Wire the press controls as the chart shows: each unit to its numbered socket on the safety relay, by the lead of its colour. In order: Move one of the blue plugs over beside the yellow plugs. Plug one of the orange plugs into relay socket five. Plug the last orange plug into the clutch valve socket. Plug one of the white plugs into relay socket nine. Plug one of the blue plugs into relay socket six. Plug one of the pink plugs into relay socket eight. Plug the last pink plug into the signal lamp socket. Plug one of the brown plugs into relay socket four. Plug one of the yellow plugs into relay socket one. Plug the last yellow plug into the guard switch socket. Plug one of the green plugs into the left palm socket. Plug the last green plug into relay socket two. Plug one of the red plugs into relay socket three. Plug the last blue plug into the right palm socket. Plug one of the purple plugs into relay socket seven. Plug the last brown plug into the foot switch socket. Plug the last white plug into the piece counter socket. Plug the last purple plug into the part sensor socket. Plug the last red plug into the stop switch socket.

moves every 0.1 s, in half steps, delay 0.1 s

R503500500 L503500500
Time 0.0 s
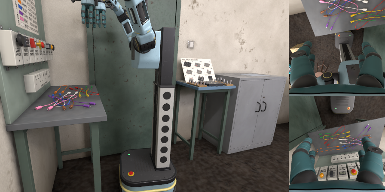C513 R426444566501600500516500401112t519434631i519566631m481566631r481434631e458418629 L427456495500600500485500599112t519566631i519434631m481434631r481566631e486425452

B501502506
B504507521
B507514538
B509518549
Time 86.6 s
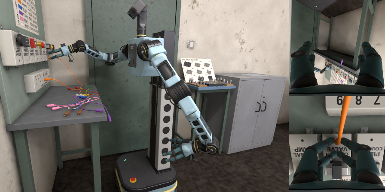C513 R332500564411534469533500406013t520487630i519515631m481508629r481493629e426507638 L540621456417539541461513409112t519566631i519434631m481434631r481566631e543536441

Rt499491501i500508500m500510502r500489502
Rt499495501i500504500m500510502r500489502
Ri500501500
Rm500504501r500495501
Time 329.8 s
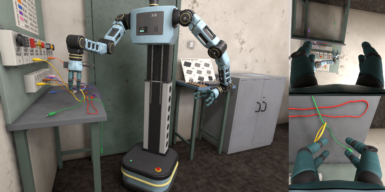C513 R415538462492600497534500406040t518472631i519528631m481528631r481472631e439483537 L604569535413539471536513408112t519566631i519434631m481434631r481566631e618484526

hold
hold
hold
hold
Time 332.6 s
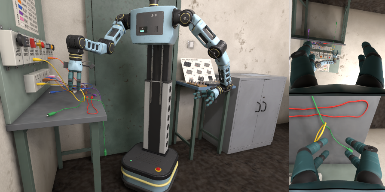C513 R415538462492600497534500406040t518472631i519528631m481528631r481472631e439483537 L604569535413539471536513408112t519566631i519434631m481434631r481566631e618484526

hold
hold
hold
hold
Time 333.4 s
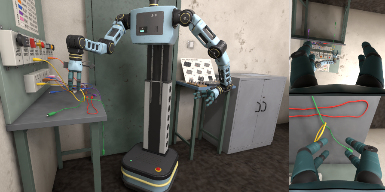C513 R415538462492600497534500406040t518472631i519528631m481528631r481472631e439483537 L604569535413539471536513408112t519566631i519434631m481434631r481566631e618484526

hold
hold
hold
hold
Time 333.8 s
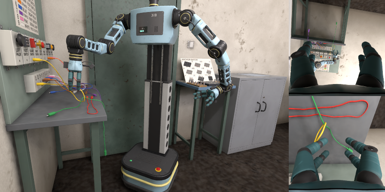C513 R415538462492600497534500406040t518472631i519528631m481528631r481472631e439483537 L604569535413539471536513408112t519566631i519434631m481434631r481566631e618484526

hold
hold
hold
hold
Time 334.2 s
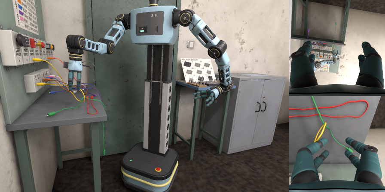C513 R415538462492600497534500406040t518472631i519528631m481528631r481472631e439483537 L604569535413539471536513408112t519566631i519434631m481434631r481566631e618484526

hold
hold
B502503497
B508511490
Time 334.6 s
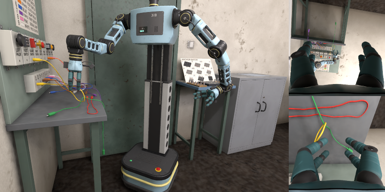C513 R415538462492600497534500406040t518472631i519528631m481528631r481472631e439483537 L604569535413539471536513408112t519566631i519434631m481434631r481566631e618484526

B515521480
B522530471
B529538463
B534544457
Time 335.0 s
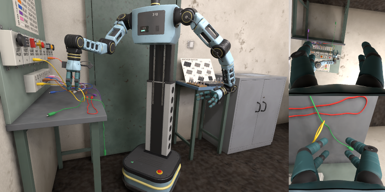C513 R413538460492600497528500404040t518472631i519528631m481528631r481472631e442483533 L606568522411539476531512406112t519566631i519434631m481434631r481566631e619484511

B537548453
B538549451
B538548452
B535546455
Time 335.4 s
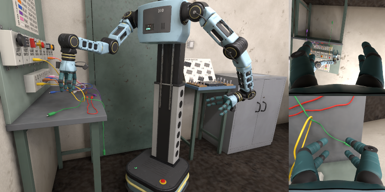C513 R410538452491600499514500401040t518472631i519528631m481528631r481472631e448483521 L609569486409539489517513402112t519566631i519434631m481434631r481566631e621484475

B531541460
B526534466
B519525475
R499498508 B512516485
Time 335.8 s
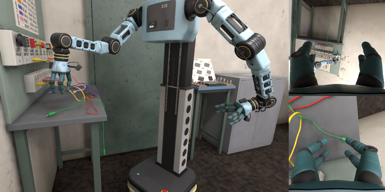C513 R405538446491600500502500400040t518472631i519528631m481528631r481472631e452483511 L607569455408539501505513401112t519566631i519434631m481434631r481566631e617484442

hold
hold
hold
hold
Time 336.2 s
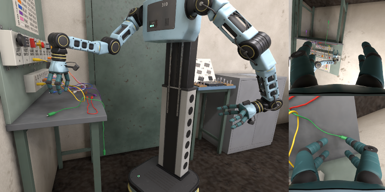C513 R404538445491600500499500400040t518472631i519528631m481528631r481472631e452483508 L606569449408539503502513401112t519566631i519434631m481434631r481566631e616484435

hold
hold
hold
hold
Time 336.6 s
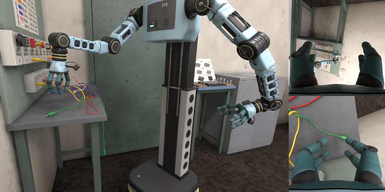C513 R404538445491600500499500400040t518472631i519528631m481528631r481472631e452483508 L606569448408539503502513401112t519566631i519434631m481434631r481566631e616484436

hold
R500504503 L500504503
R500518500e500516497 L500518500e498520501
R500536500e499534498 L500536500e500538503
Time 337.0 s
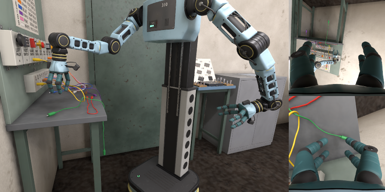C513 R404538445491600500499500400040t518472631i519528631m481528631r481472631e452483508 L606569449408539503502513401112t519566631i519434631m481434631r481566631e616484436

R501552502e500548500 L501552502e499552506
R501558504e500552500 L500560503e498560514
R501556504e500552500 L501556504e498556511
R501546504e500550500 L500546503e502548496
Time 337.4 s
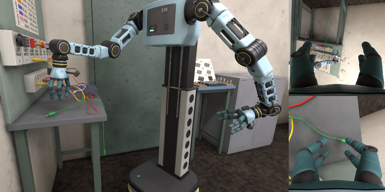C513 R404546445491600500499500400040t518472631i519528631m481528631r481472631e452490507 L606577448408539503502513401112t519566631i519434631m481434631r481566631e616492438

R500530503e500544500 L501530502e505530479
hold
hold
hold
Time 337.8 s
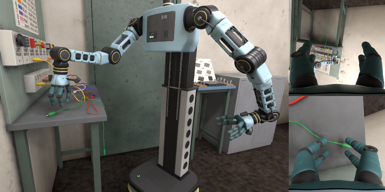C513 R404553445491600500499500400040t518472631i519528631m481528631r481472631e452498508 L606584449408539503503513401112t519566631i519434631m481434631r481566631e616499436

hold
hold
hold
R503470498497474510500t500505500i500495500m500495500r500505500
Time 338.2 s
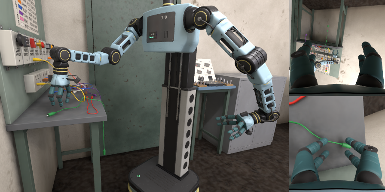C513 R404553445491600500499500400040t518472631i519528631m481528631r481472631e452498508 L606584449408539503502513401112t519566631i519434631m481434631r481566631e616499436

R508442497492448520500
R510424498491430526500t500505500m500495500r500505500
R510424498490426527500t500501500i500499500m500499500r500501500
R508430497490424527500t500507498i500489497m500489497r500511497
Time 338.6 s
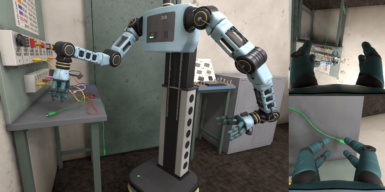C513 R404545444482598493524497403031t518476631i519524631m481524631r481476631e453502513 L606584449408539503502513401112t519566631i519434631m481434631r481566631e616499436

R504440495490424527500t500502500i500498500m500498500r500503500
R493462493488426525500t500508498i500489497m500488497r500512497
R480488489483428522500t500499501i500501501m500501501r500499501
R470522489481428518500i500503501m500503501r500497501
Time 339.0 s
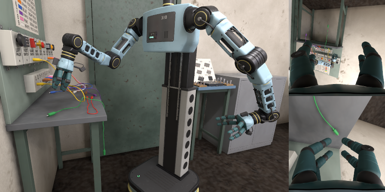C513 R405534442473593476565499424022t518481630i519518630m481518630r481482630e450504522 L606584449408539503502513401112t519566631i519434631m481434631r481566631e616499436

R465550488477430516500i500505502
R463582489481446511500
R463596492486464508500
R475574496492482506500
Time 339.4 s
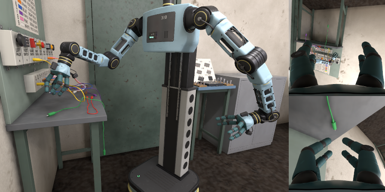C513 R399541439479587455590500457025t518480631i519520631m481521631r481480631e447505529 L606584449408539503502513401112t519566631i519434631m481434631r481566631e616499436

R487538499495492503500
hold
hold
hold
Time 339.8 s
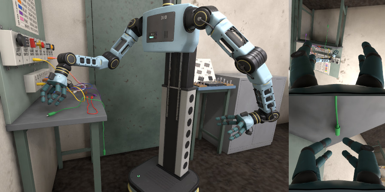C513 R396551438481585451594500465025t518480631i519521631m481521631r481479631e447505529 L606584449408539503502513401112t519566631i519434631m481434631r481566631e616499436

R501512502486500505500
R503524500474500508500
R504532502466500511500
R502534503465500513500
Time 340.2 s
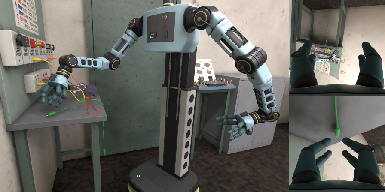C513 R396553437480581445594500465025t518480631i519521631m481521631r481479631e449507532 L606584449408539503502513401112t519566631i519434631m481434631r481566631e616499436

R502532503471500511500
R501530504480502509500
R501526504489502505500
R501524504
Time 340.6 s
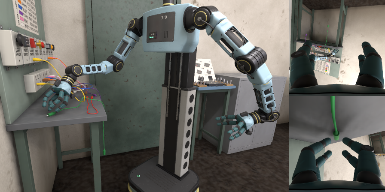C513 R396558437475569432594500465025t518480631i519521631m481521631r481479631e453511537 L606584449408539503502513401112t519566631i519434631m481434631r481566631e616499436

R501514502
hold
hold
hold
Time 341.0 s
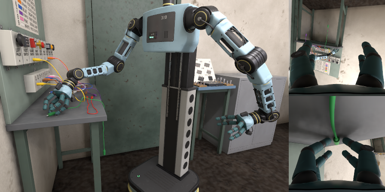C513 R396561437474567431593500464025t518480631i519521631m481521631r481479631e454511537 L606584449408539503502513401112t519566631i519434631m481434631r481566631e616499436

R500504503
R498506501i500501500
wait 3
R500502503t500510500i500490500m500489500r500510500
R500500503t500509497i500487496m500486495r500514495
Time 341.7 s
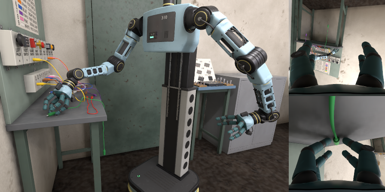C513 R396561437474567430593500464025t518480631i519521631m481521631r481479631e454511537 L606584449408539503502513401112t519566631i519434631m481434631r481566631e616499436

Rt500519491i500471486m500471486r500529486
Rt500525485i500461475m500463475r500537475
R498504501t500519491i500472485m500477487r500523487
R500510503t501512496i500482492m500488495r500512495
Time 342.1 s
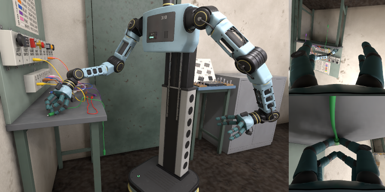C513 R396561437474567431593500464008t518488628i519512629m481505626r481495626e454511537 L606584449408539503502513401112t519566631i519434631m481434631r481566631e616499436

R500514503t501510497i500484494m500491497r500509497
R500518503t501513495i500480491m500487493r500513493
R500520503t500516493i500477488m500483490r500517490
Rt500519491i500473485m500479487r500521487
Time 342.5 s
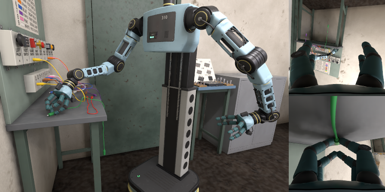C513 R396561437473566430593500464008t518488629i519512629m481506627r481494627e454511537 L607584449408539503502512401112t519566631i519434631m481434631r481566631e616499436

Rt500521489i500469481m500476484r500524484
R498518501t500523488i500467479m500474482r500526482
R500502503e506504498
R500484503
